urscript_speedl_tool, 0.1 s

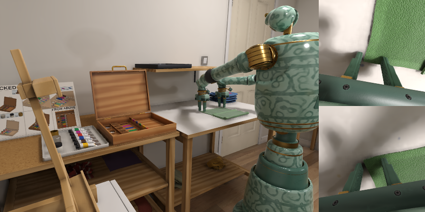R 529 377 1607, 4 100 -6, 52 -8 -85, 40. L 333 378 1478, 4 100 -7, 52 -8 -85, 40. Base. Camera 397, 0 23 97, 100 0 0

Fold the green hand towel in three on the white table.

speedl(in_tool([-0.006, 0.001, 0.025, 0.00, 0.00, 0.00]), a=5) # right
rq_move(162) # right
speedl(in_tool([-0.006, -0.002, 0.030, 0.00, 0.00, 0.00]), a=5) # left
rq_move(161) # left
set_base([0.000, 0.000, 0.00])
